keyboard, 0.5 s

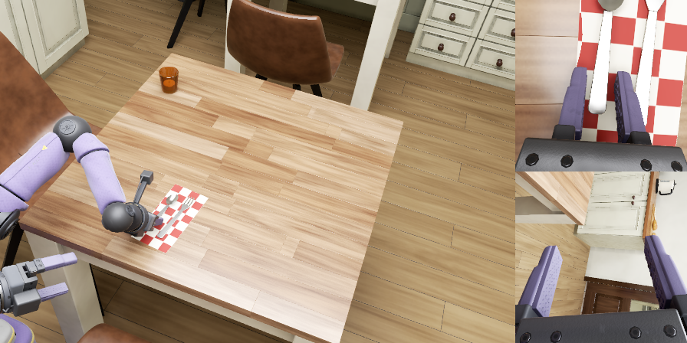R -251 767 482, 76 33 56, 31 -94 14, 68. L -168 1038 822, 30 74 60, 90 0 -44, 22. Camera 1056, 6 72 69, 100 -8 0

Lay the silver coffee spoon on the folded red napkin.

L> d1 r8
